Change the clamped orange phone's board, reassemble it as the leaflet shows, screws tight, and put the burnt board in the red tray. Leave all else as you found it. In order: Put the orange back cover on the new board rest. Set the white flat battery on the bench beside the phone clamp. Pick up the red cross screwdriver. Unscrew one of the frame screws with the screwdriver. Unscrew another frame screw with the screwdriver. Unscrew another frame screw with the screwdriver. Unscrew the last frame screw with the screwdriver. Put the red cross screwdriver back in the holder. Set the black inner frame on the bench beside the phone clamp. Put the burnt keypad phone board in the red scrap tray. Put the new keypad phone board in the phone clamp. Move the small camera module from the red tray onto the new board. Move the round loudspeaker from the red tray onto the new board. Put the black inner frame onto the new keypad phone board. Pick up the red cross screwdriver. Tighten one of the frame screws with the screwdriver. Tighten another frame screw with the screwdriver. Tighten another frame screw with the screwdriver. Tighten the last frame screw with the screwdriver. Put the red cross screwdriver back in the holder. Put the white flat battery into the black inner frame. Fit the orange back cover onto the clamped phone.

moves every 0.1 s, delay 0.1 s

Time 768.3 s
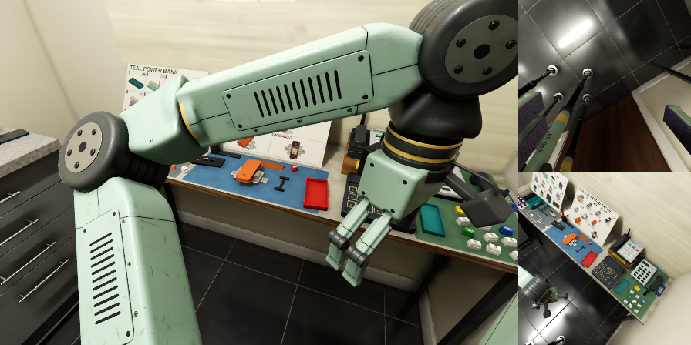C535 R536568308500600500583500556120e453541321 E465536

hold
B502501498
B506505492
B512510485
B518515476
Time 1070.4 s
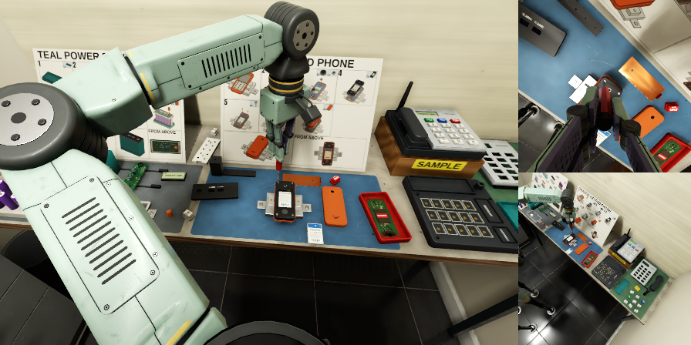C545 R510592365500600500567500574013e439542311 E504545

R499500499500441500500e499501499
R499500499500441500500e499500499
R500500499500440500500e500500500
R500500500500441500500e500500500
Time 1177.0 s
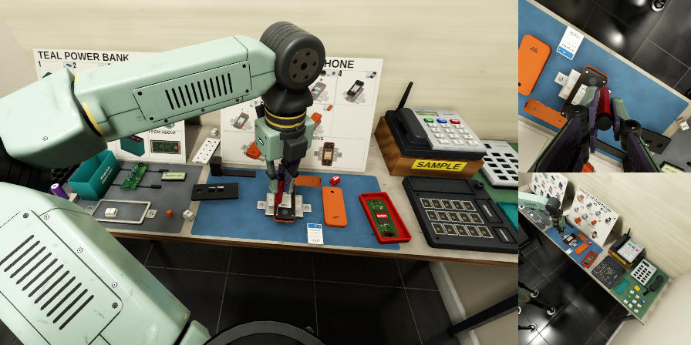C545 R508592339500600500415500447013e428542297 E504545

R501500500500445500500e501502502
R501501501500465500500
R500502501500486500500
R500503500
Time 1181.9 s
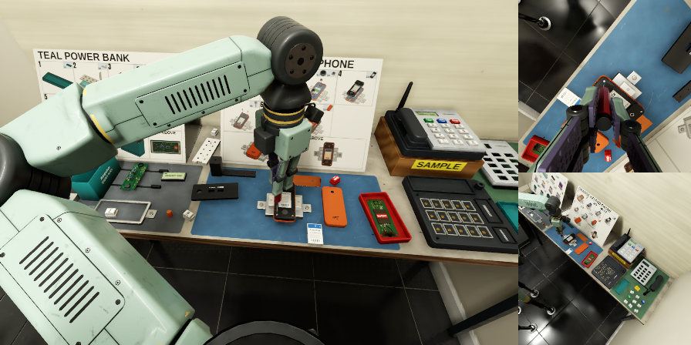C545 R507591340501600500443500582013e427550301 E504545

R489494512500511500500e499502499
R481492521500519500500e498496495
R472491530500527500500e498492492
R466490537500535501500e498494494
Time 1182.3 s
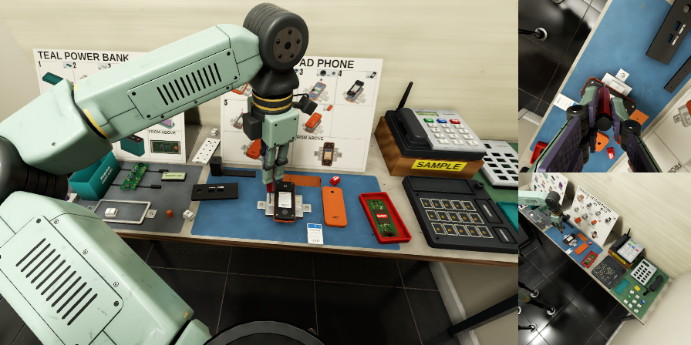C545 R501588346501600499460501592013e427550300 E504545

R464492539501537501500e500498498
R464494540501537501500e501498500
R464498540501538500500e502503505
R464501540501537500500e504499506
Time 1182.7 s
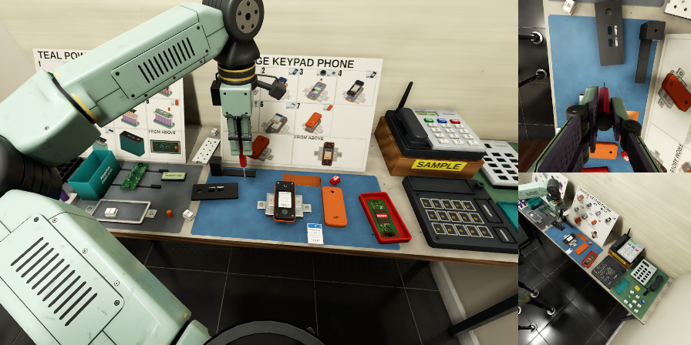C545 R485584365501600499518501598013e427549300 E504545

R464503540501537501500e505501508
R465504539501537501500e506505511
R471506532501531501500e506504510
R480507524501522501500e505497505
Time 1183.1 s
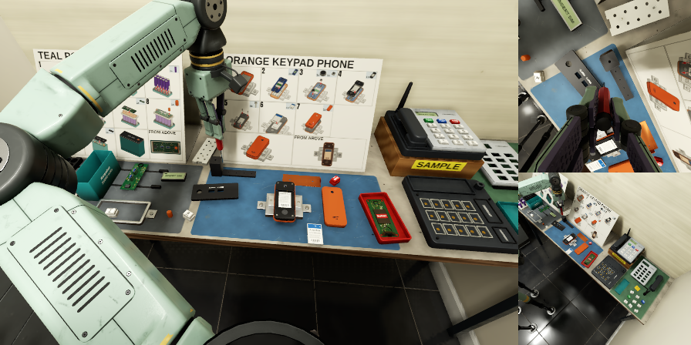C545 R472586379501600499560501580013e429550303 E504545

R489505514501513501500e503496501
R496503506e501498500
R500502501501501500500e499501499
Re499500499
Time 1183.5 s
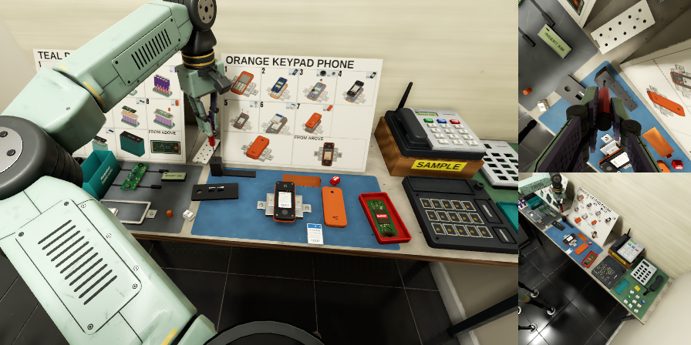C545 R468588384500600500572501569013e430549305 E504545

R500500500
hold
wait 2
R500501500
hold
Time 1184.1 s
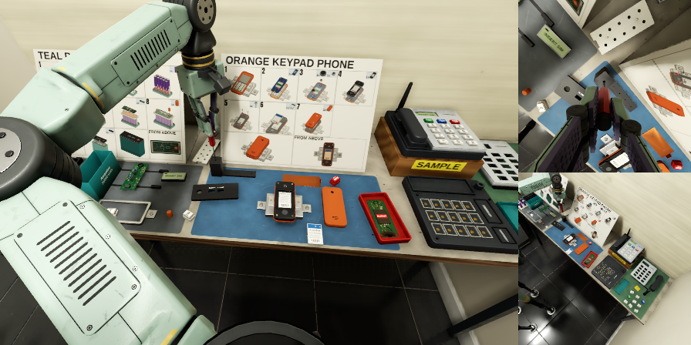C545 R468588384500600500572500570013e430549305 E504545

R501502500
R501503500
R500505500
R500505500
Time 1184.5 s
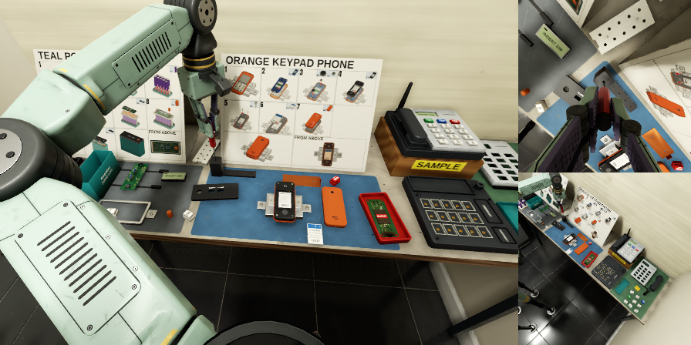C545 R468589384500600500572500569013e430549305 E504545

R500504499
R500504500
R500503500
R500502500
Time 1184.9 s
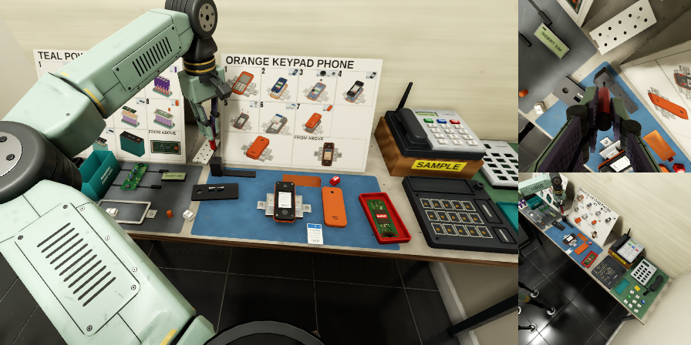C545 R468591384500600500572500570013e429551305 E504545

hold
hold
R500503500
R500506500
R500510500
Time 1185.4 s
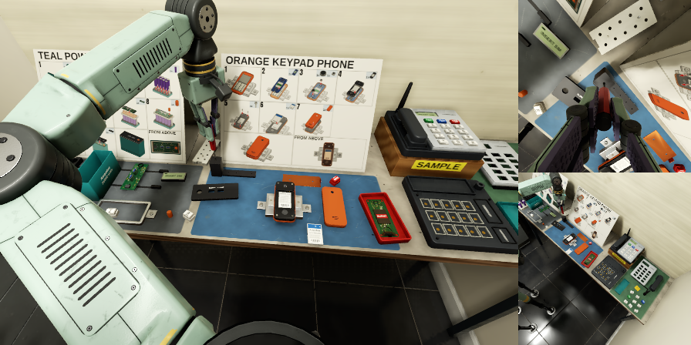C545 R468592384500600500572500570013e429551304 E504545

R500514500
R500516500
R500514500
R500511500
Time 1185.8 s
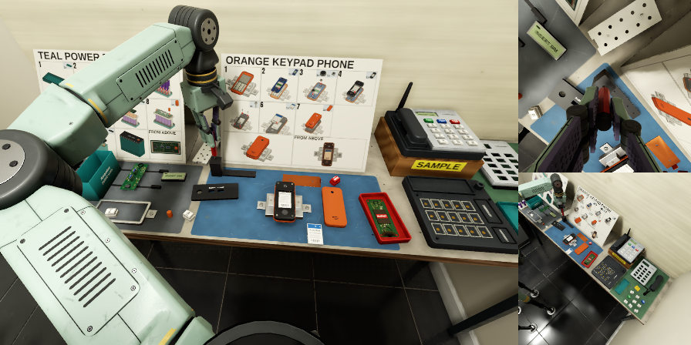C545 R468598384500600500572500570013e428554304 E504545

R500507500
R500504500
R500502500
hold
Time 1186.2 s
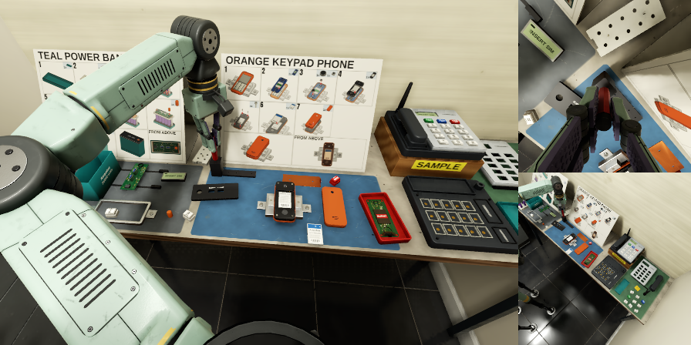C545 R468601384500600500572500570013e427555304 E504545

hold
R500500500500500500521
hold
hold
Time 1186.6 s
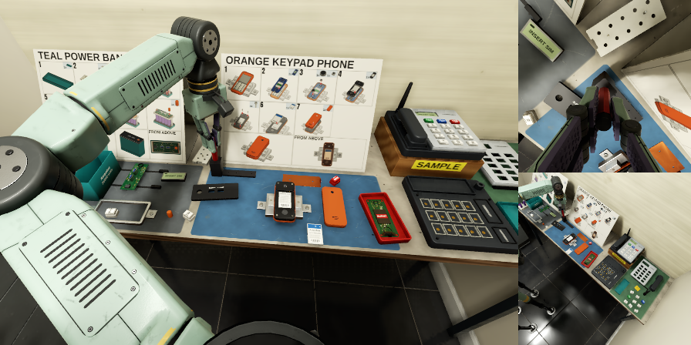C545 R468601384500600500572500570014e427555304 E504545

hold
hold
hold
hold
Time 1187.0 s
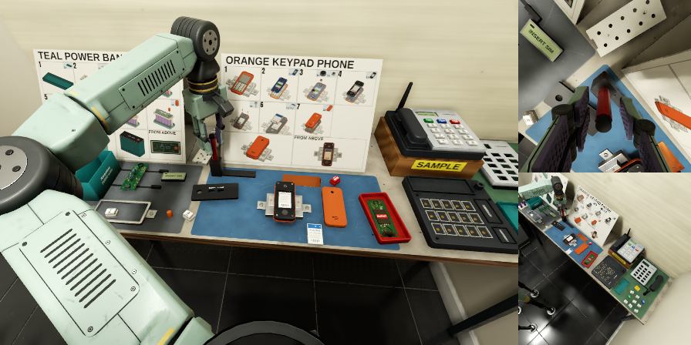C545 R468601384500600500572500570034e427555304 E504545

hold
R500495500
R500490500
R500481499
R502475498500501500508
R509475493499504499500
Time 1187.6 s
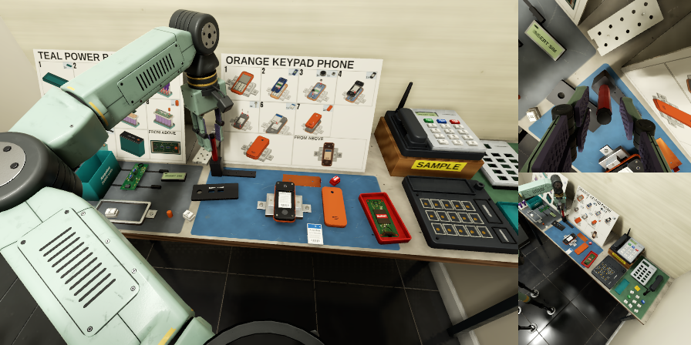C545 R468597384500600500572500570034e428553304 E504545

R518481485497507499500
R529492476495511499500
R537502469494514498500
R541509467494516498500
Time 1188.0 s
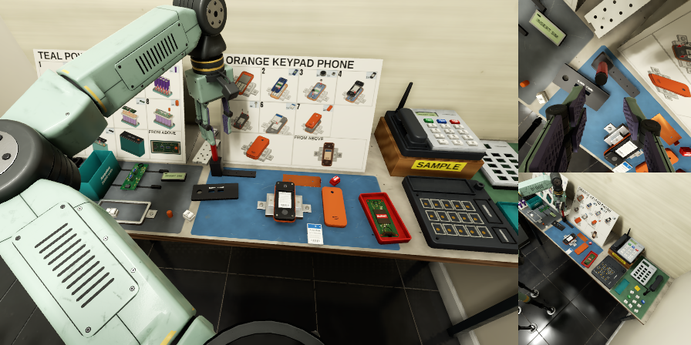C545 R475589378501600496578502562042e429550304 E504545

R542513465494517498500
R543515465493517499500e506497506
R543516464493516499500e510489506
R543515464493516499500e512492510
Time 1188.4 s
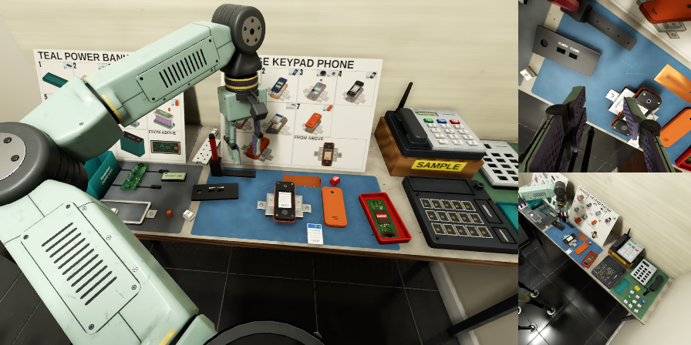C545 R492594363501599488591504542042e431550306 E504545

R542515464492516499500
R543516464492517500500
R542516465493516500500
R542517465494516501500
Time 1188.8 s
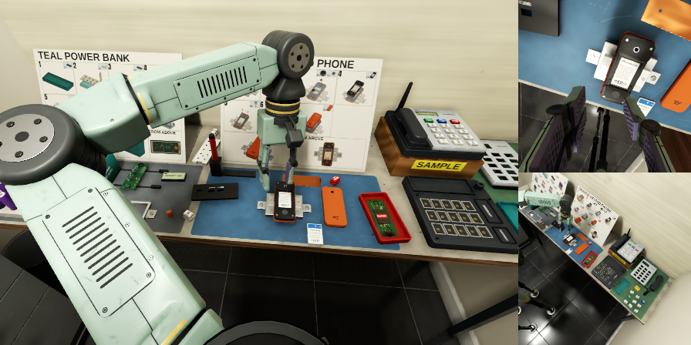C545 R512601346496597477598508516042e438550314 E504545

R540520467494515501500
R534524472494513501500
R526526478495510500500
R515526487497506500500
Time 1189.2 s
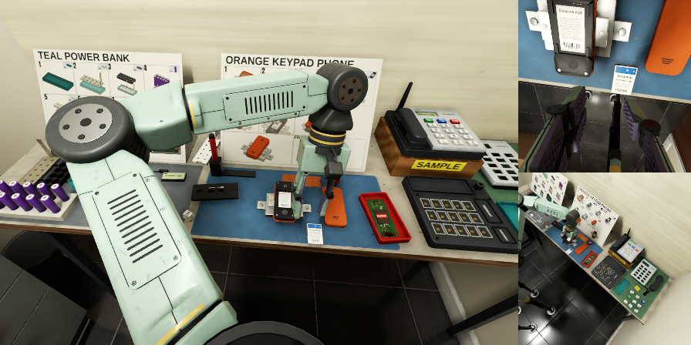C545 R525608334489595472599510497042e447553322 E504545

R507524494499503500500e507509507
R502519498
R501512499
R500506500
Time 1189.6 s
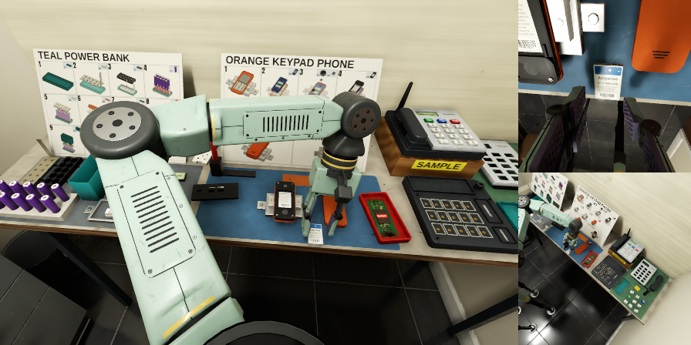C545 R530619330487594470599511490042e450558326 E504545

hold
hold
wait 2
R500501500
R500503500
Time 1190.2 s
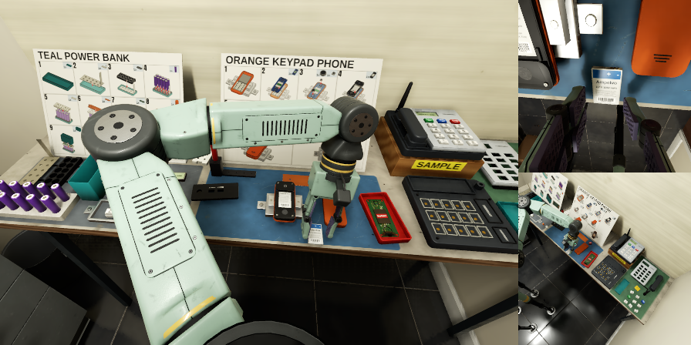C545 R530619330487595470599511490042e450558326 E504545

R501505500
R501507500
R500507500
R500506500
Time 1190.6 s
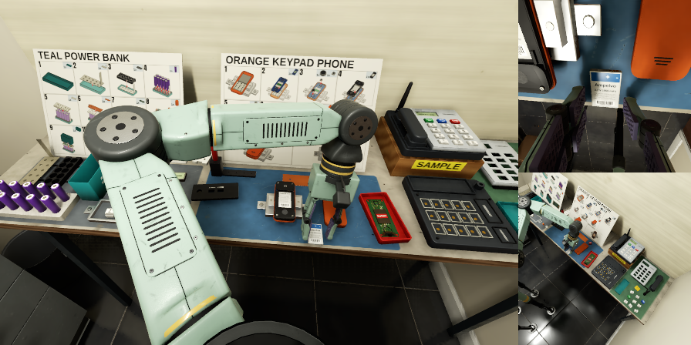C545 R530621330487594470599511490042e450559326 E504545

R500504500
R500503500
hold
hold
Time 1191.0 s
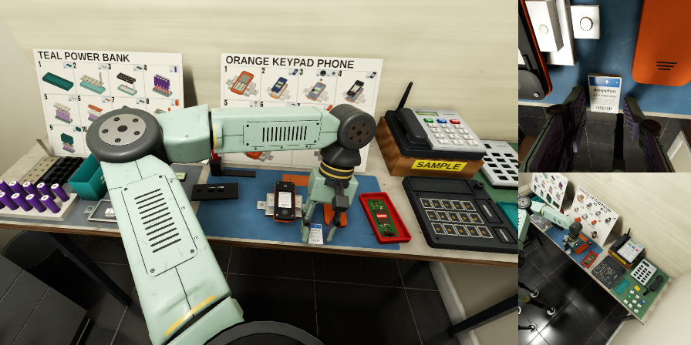C545 R530623330487595470599511490042e450560327 E504545

R500501500500500500482
hold
hold
hold
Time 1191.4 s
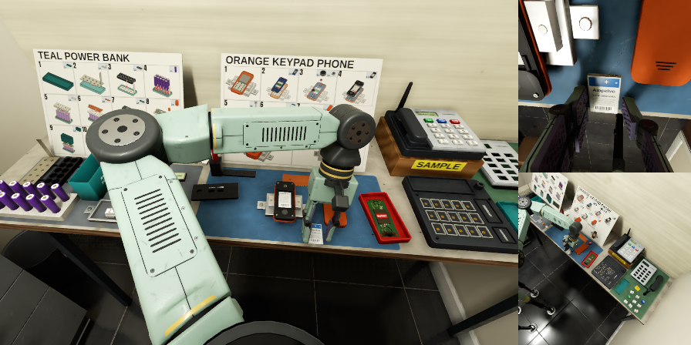C545 R530623330487595470599510490035e450560327 E504545

hold
hold
hold
hold
hold
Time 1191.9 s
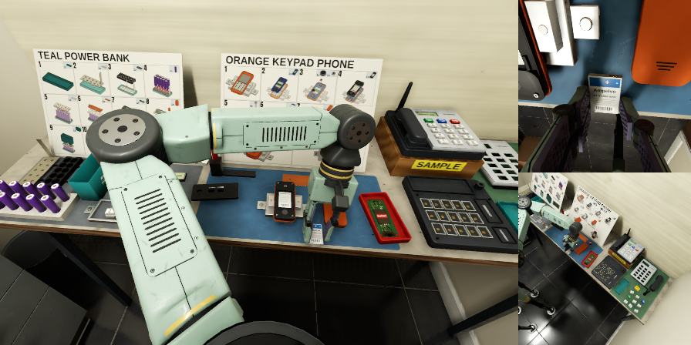C545 R530623330487595470599510490033e450560327 E504545

hold
R500497500
R500491500
R500482500
R499475501
R495474506
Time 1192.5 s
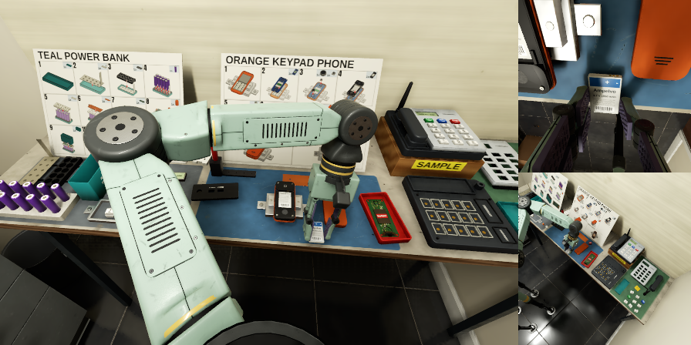C545 R530620330487595470599510490033e450558326 E504545

R490476512
R481483523
R474490532e489495491
R471500534e492488490
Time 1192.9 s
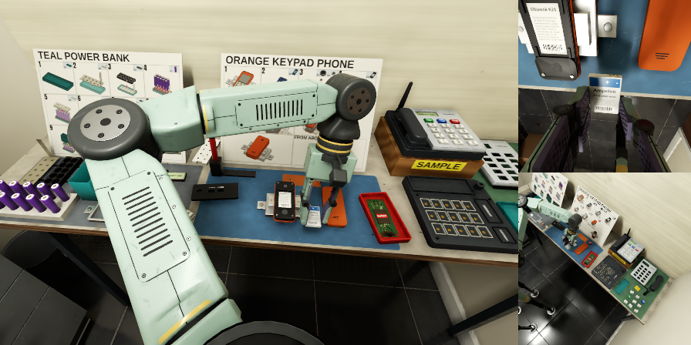C545 R524609337487595470599510490033e447554323 E504545

R472506532e494488491
R480510525e496497496
R488512516
R494510507
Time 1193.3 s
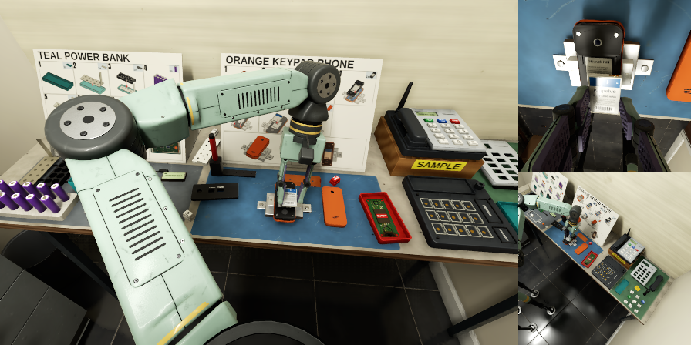C545 R515612349487594470599510491033e445553321 E504545

R498505502
R500502500
hold
hold
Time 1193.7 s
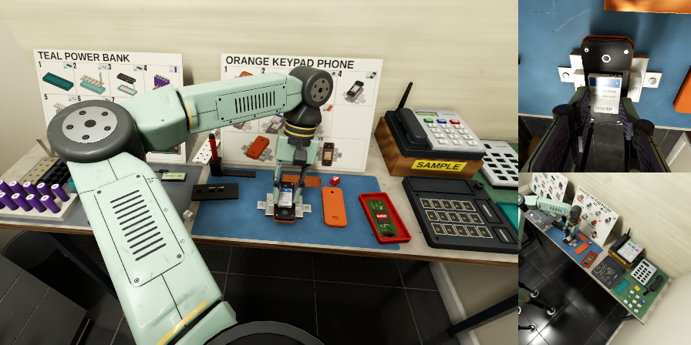C545 R513614350487595470599510490033e445553321 E504545

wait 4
R500501500
R500502500
R500503500
R500503500
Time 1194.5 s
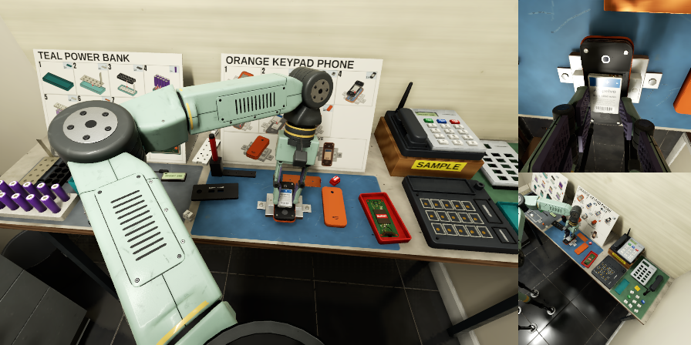C545 R514615350487595470599510490033e445554321 E504545

R500504500
R500505500
R500500500
hold
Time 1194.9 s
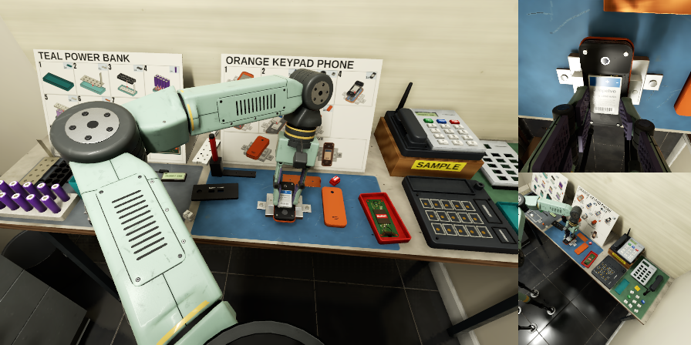C545 R514616351487595470599511490033e445554321 E504545

hold
hold
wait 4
R500501500500499500500
hold
